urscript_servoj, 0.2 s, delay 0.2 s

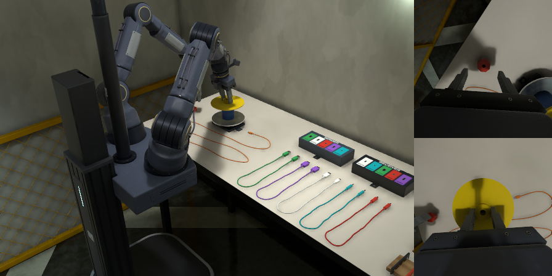R joints -35 53 -4 79 -26 51 47, 531 56 929, 21 0 -98, 1 -100 0, 35. L joints -2 38 -13 96 -17 45 38, 492 272 874, 0 0 -100, 56 -83 0, 70. Torso joints 513. Base. Camera -629 -1297 1777, 52 69 -51, 77 -63 -5
servoj([-0.6145, 0.9294, -0.0762, 1.3853, -0.4486, 0.8834, 0.8220]) # right
rq_move(174) # right
servoj([-0.0337, 0.6594, -0.2185, 1.6730, -0.3050, 0.7933, 0.6678]) # left
rq_move(94) # left
set_torso([0.513])
set_base([0.000, 0.000, 0.0000])

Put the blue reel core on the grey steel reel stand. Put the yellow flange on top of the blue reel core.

servoj([-0.6095, 0.9544, -0.0824, 1.3937, -0.4536, 0.8492, 0.8294]) # right
rq_move(197) # right
set_base([0.000, 0.000, -0.0001])
